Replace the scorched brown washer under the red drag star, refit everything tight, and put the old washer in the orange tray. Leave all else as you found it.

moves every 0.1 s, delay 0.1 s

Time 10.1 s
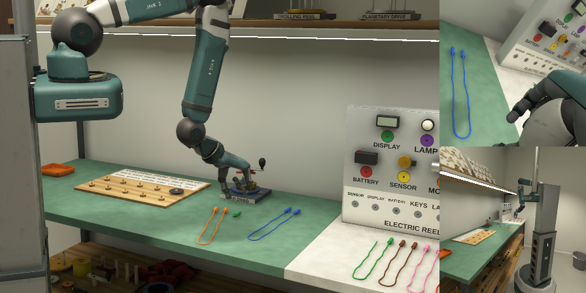C513 R510617620507599513594489532021t515522625i516572626m506544574e493482604

R489492557498487507500
R488491558499488505500
R487489559500488503500
R485488559501488501500
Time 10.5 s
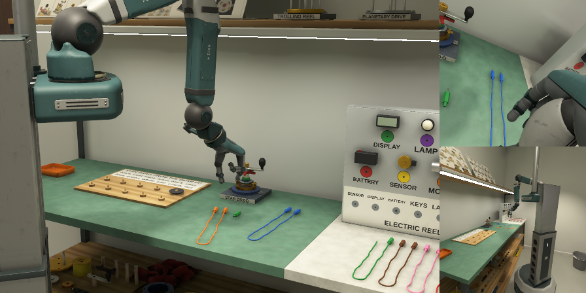C513 R506613645496599511587498549023t515520624i515573626m506544574e482474617

R482487558502489501500
R481488554502490501500
R481489548501491500500
R483491538501493500500
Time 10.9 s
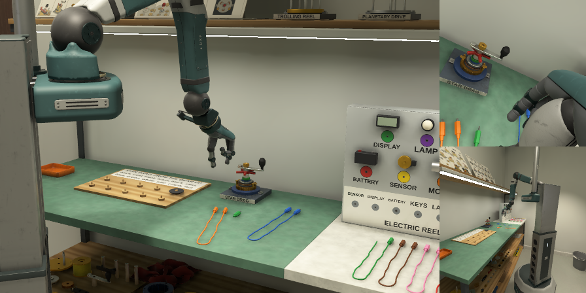C513 R498608669493599511578498563023t515520624i515573626m506544574e471471627

R487494527501495501500
R493497516
R497498507500499500500
hold
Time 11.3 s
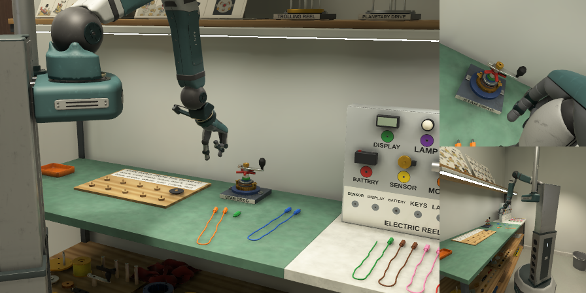C513 R494606679492599511574498568023t515520624i515573626m506544574e465470631

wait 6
Re497501496
Re496502495
Re496502494
Re496502494
Re496502494
Re496502494
Re496502494
Re496502494
Re496502494
Re496502494
Re496502494
Re496502494
Re496502494
Re496502494
Re496502494
Re496502494
Re496502494
Re496502494
Re496502494
B500500500
hold
R502500502
R506500509
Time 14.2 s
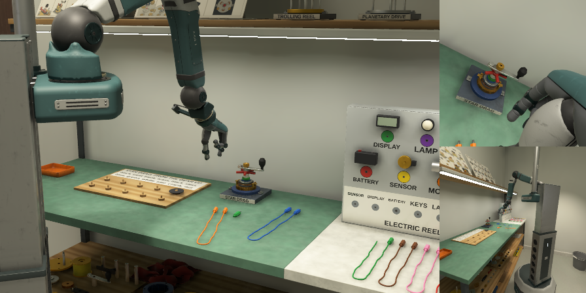C513 R494606679492599511573498568023t515520624i515573626m506544574e465470631

R512500518
R520500529
R527500539
R532499545500499499500
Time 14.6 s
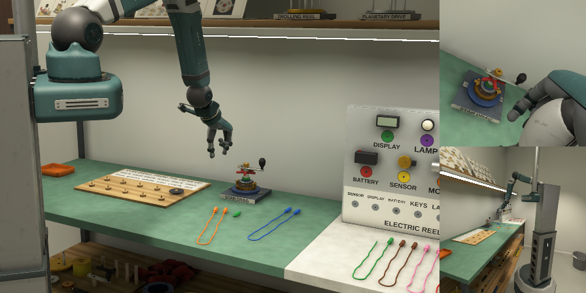C513 R499606687492599511573498568023t515520624i515573626m506544574e466472633

R533499547
R532500545
R527500539501500500500
R520499529
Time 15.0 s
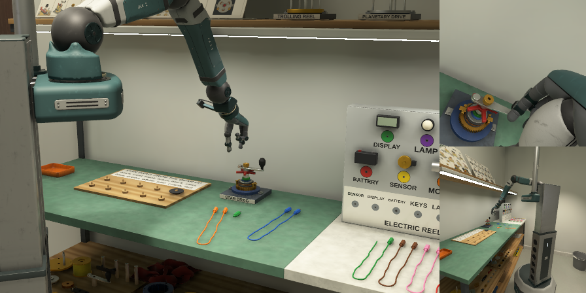C513 R513606707492599511572499569023t515520624i515573626m506544574e468484636

R513499518
R506500507
hold
R500500500
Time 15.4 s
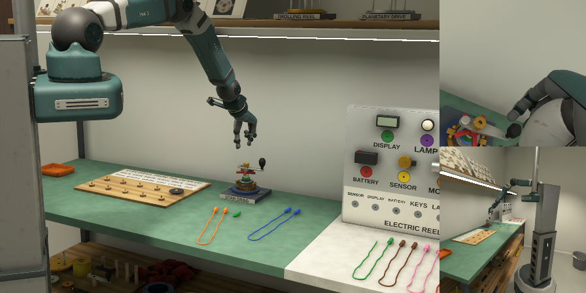C513 R519606716492599511573498569023t515520624i515573626m506544574e469491638

hold
hold
R501507504502503502500
R503514509504506504500
R505519513506508505500
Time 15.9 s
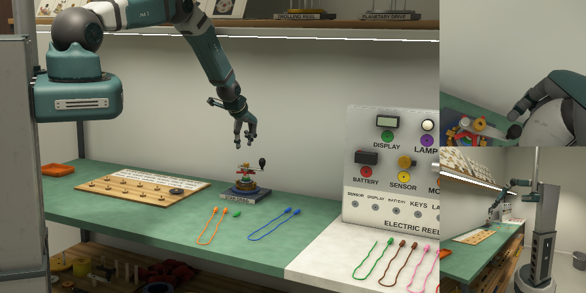C513 R520607717491599513574498567023t515520624i515573626m506544574e469493638

R506522515507510505500
R505522514508511506500
R504521512509511505500
R503519509507507503500
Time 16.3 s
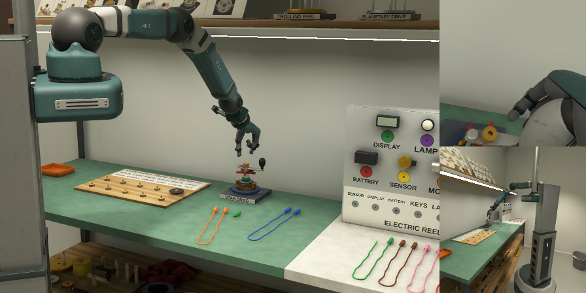C513 R521616723485596524583499556023t515520624i515573626m506544574e469506639

R503518506503503501500
R502517504
R501515502t500506500i500494500
R500508500
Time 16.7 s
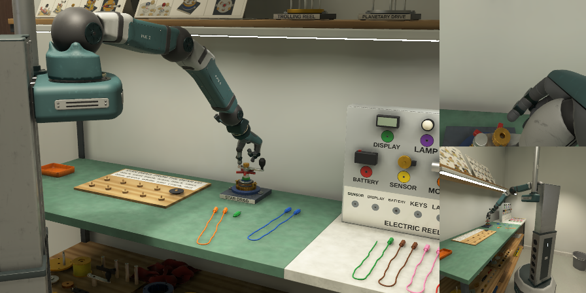C513 R522624727484594530586498550023t515520624i515573626m506544574e468519639

R500502499t500506500i500494500
Rt500505500i500494500
Rt500504500i500494500
Rt500504500i500494500
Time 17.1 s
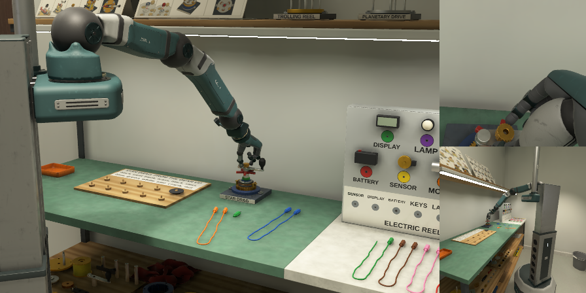C513 R522626727484594530586498550013t515527625i516566626m506544574e468521639

Rt500504500i500493500
Rt500502500i500498500
Rt501509497i502489496m500500499
Rt501518494i503481492m500500497
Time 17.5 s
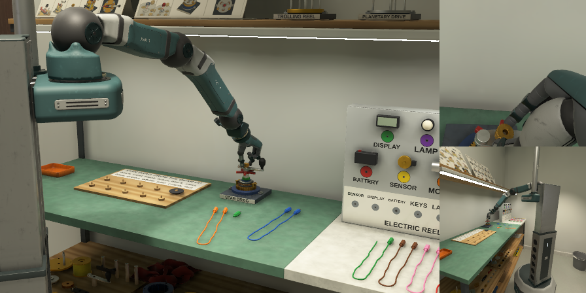C513 R523626727484594530586498550008t515530625i515562626m506544574e468521639

Rt502525490i504474488
R500499500497497498500m500500497
R500499501494492496500t503524491m500500497
R499498503492488494500m500500497
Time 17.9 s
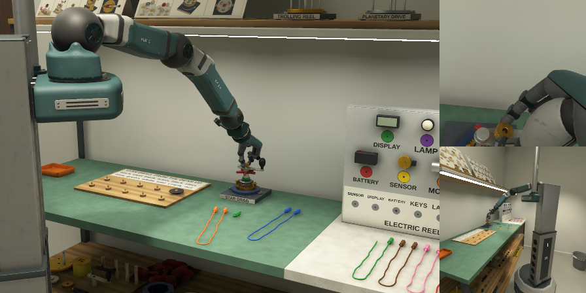C513 R523626727485595527584498554005t515532624i522560626m506544571e468522639

R499498504490484492500i498475488m500500497
R499499504489480489500t506523491m500500497
R498499503489478487500
R498499502489477486500t507524491i501476490m500500497
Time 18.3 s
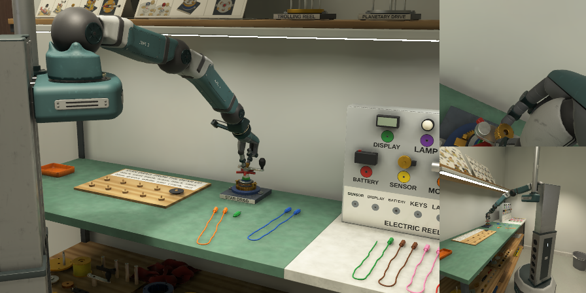C513 R522626727494599509567497574005t514531624i519560625m507544567e467525639

R497499502489475485500
R497499502491476484500
R497500501493478484500m500501498
R497500500495482486500
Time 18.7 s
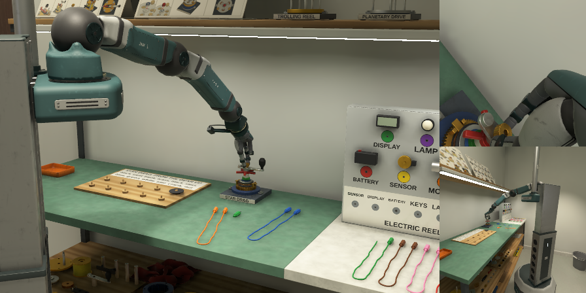C513 R522626728517598496536498593006t520531624i515560625m507544564e465527639

R497500500497486489500t499519494i503482493
R498500500499492494500t499506498i501493498m500499501
Rt499498500i500501500m500499501
R499500500500500500500t499496500i500503500
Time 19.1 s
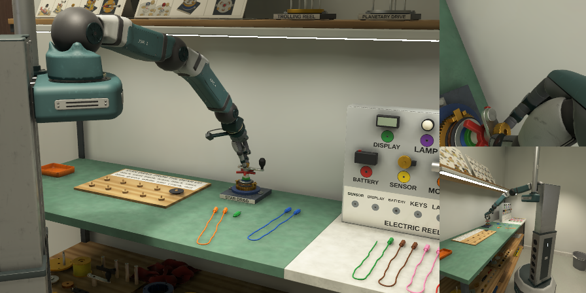C513 R522626728531595496519498598007t521531624i515561626m507544564e465524640

Rt499495500i500504499
Rt497492500i500509499m500501504
R500500500t496495500m500500504
Rt496498500i500504500
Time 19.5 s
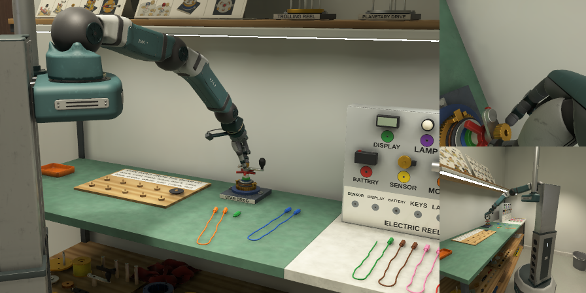C513 R522626728531595496519498598017t519524624i515568625m507544566e465524641

R501500500501502502500i500501500m500500506
R502499500504514511500
R504499499508527521500t499500500m500500505
R505500497513536526500
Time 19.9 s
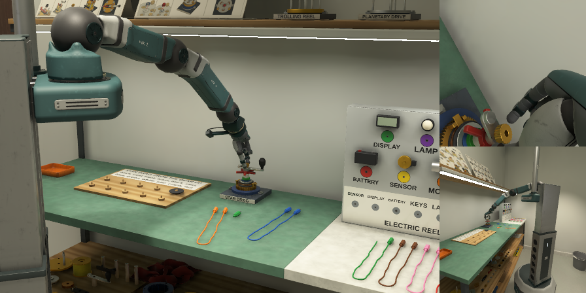C513 R522626728519598496534497594019t516523624i515570625m507544572e465525640

R505501495517540526500
R503500495520538523500
R502501495520533518500t500504500i500497500
R502501497513519510500
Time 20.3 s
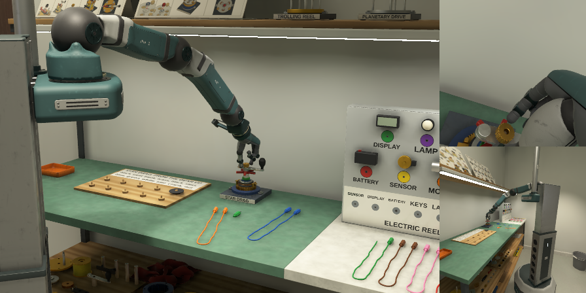C513 R522626727487597521580498560019t515523624i515570625m507544574e467524639

R501500499505507503500t500504500
Rt500503500i500497500
Rt500503500i500497500
Rt500503500i500497500
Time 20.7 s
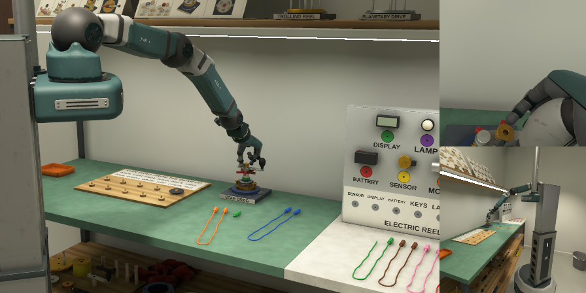C513 R523626727484594531587498550012t516528624i515567625m507544574e468521639

Rt500503500i500497500
Rt500498500i500497500
Rt499498500i500497500
Ri500497500
Ri500496500
R500500499500500500500t500505499i500497499
Rt501514496i502489496m500500498
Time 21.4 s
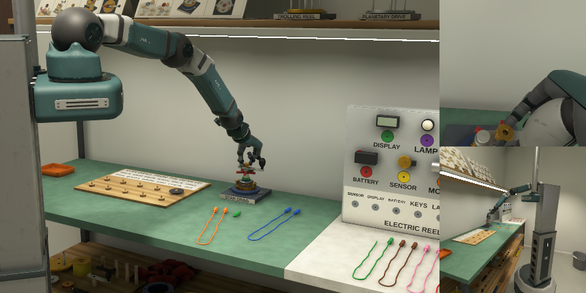C513 R523626727484594531587498550010t515528624i515562625m507544574e468521639

Rt501515496i502488495m500500497
R499500500499499500500t501513497i502488496
R499499501497496498500m500500497
R500499501494493496500m500500497
R499499502492488494500t500514496i502485495m500500497
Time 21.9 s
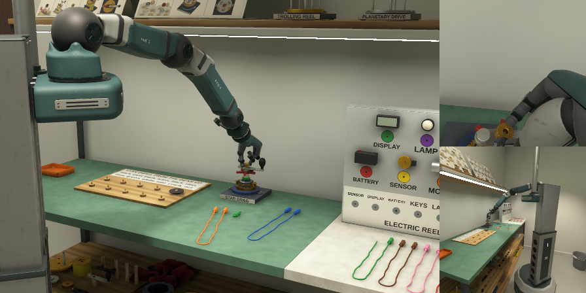C513 R523626727485595527584498554007t516530624i516561625m507544570e468522639

R499499503490484492500t500517494i503483494m500500497
R498499503488480489500t500519494i503481493m500500497
R497499504488478487500t500521492i504480492m500500497
R496499504489476486500t501522492i504477491m500500497
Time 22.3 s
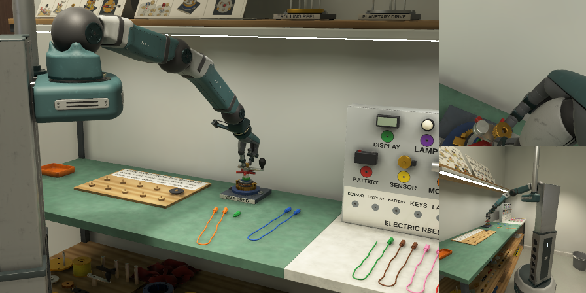C513 R523626727494599509568498574006t516531624i516561625m507544566e467525639

R495499504490475485500i504478491m500500497
R494500504491476484500m500501498
R494500503493477484500
R495500501495481486500
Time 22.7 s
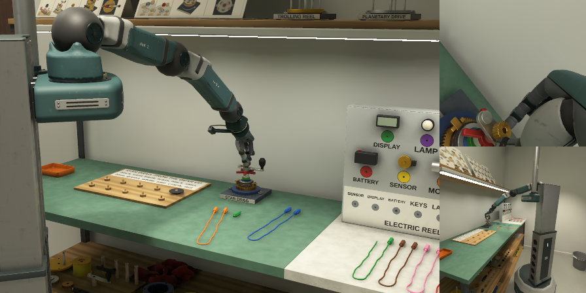C513 R523626727517598496537498593005t513532623i516560625m507545563e465527639

R495500501497486489500t504516495i503484494
R496499501498492494500t501505498i501494498
Rt500499500i500501500
Rt500497500i500503500
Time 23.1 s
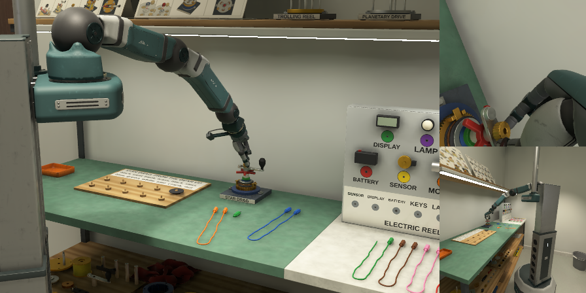C513 R523626728531595496519498598006t512531623i516560625m507545563e465524640

Rt501496500i500505500
Rt502494500i500507500m500498504
Rt503494500i499507500m499499506
Rt502497501i499504501m499500506
